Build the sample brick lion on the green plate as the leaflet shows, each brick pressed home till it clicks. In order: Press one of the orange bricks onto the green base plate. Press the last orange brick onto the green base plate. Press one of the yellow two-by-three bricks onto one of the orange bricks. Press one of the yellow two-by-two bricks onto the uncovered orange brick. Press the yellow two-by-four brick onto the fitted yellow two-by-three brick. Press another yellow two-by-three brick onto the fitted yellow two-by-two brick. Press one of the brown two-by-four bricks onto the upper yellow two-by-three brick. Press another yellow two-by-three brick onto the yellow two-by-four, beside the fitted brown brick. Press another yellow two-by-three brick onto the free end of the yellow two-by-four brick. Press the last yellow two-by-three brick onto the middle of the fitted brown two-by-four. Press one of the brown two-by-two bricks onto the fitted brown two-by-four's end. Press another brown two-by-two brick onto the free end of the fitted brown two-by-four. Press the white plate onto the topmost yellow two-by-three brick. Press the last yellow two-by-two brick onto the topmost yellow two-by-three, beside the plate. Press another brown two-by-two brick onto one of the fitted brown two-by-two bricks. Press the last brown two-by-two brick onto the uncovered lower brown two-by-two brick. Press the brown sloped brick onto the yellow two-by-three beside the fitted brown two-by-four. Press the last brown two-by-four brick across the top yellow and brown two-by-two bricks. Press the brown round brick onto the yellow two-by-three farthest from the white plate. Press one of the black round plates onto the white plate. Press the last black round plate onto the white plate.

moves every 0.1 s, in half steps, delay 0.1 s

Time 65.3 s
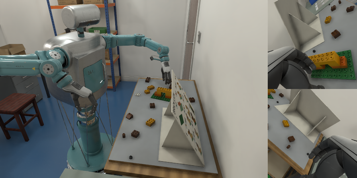C528 R445608412500600500598500481043t515518625i521576625m504576625e349554414 L555637540501600500468500595043t515482624i521424625m504424625e508580622

L533502536500444500500
L533502536498444501500
L532504539499442503500
L532506539501442502500e494496509
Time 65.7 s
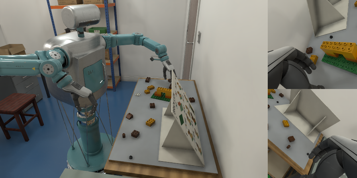C528 R445608412500600500598500481043t515518625i521576625m504576625e349554414 L563637549500600500428500570043t515482624i521424625m504424625e505579626

L533508536500444500500e500496500
L528510529500448500500
L523516525500456500500
L517524520500472500500
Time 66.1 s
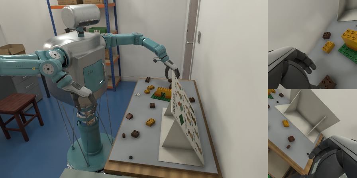C528 R445608412500600500598500481043t515518625i521576625m504576625e349554414 L568640555500600500410500543043t515482624i521424625m504424625e505579625

L511530514500486500500
L504522507500494500500
hold
hold
